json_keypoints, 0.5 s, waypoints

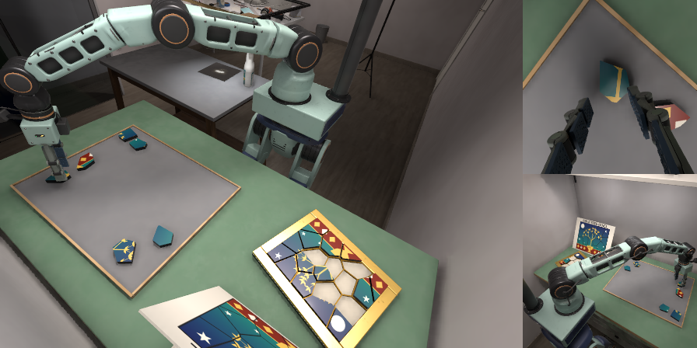R 627 -415 59, 11 -8 -99, -55 -84 1, 50. Base. Camera 754 327 628, -62 -33 -71, -56 82 11
{"arm": {"points": [613.5, -405.9, 177.6, 646.2, -386.3, 58.5, 607.7, -444.7, 58.9]}, "base": [0.0, 0.0, 0.000]}

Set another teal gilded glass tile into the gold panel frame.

{"arm": {"points": [619.2, -420.2, 174.9, 654.4, -402.8, 56.2, 613.9, -459.9, 56.5]}, "base": [-0.1, 0.3, 0.000]}
